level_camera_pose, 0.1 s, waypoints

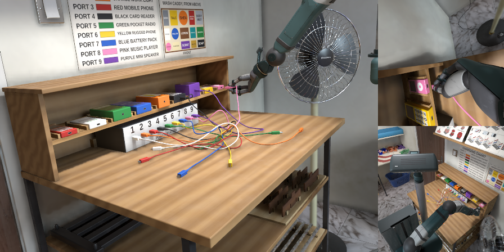R 167 215 1458, -95 14 27, 25 87 43, 0, tips 18 41 123, 23 52 124, 7 57 126. Base. Camera 1117, -2 25 97, 100 8 0
R542554614405514527525587543000t500500500i500500500m500500500 B500500500

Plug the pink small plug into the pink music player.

R541554615405514527525587543000t499508497i500499499m500493497 B501500500
